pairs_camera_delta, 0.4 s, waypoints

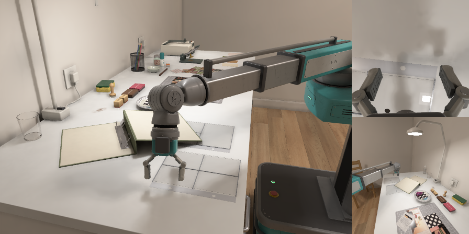R -28 151 676, -2 100 3, -99 -2 12, 70. Camera 1200, 0 -91 -42

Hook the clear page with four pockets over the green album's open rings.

position x=+34 y=-10 z=+22 grip=+1
